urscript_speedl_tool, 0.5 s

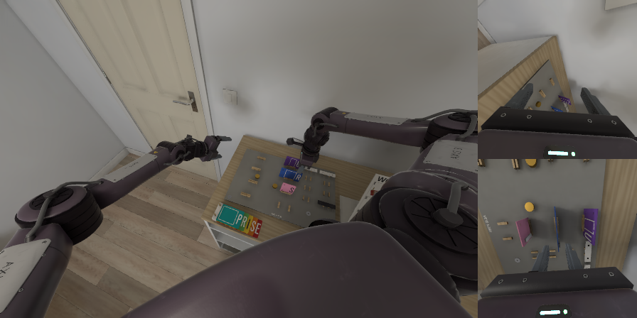R 294 628 439, 0 100 0, 34 0 94, 32. L -73 570 517, 62 55 56, 48 -83 29, 97. Base. Head -26 52. Camera 754, 0 79 62, 100 0 0

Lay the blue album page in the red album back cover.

speedl(in_tool([-0.002, 0.003, 0.009, 0.00, 0.00, 0.00]), a=5) # right
rq_move(181) # right
speedl(in_tool([0.000, 0.000, 0.000, 0.00, 0.00, 0.00]), a=5) # left
rq_move(31) # left
set_base([0.000, 0.000, 0.000])
set_head([0.00, 0.00])
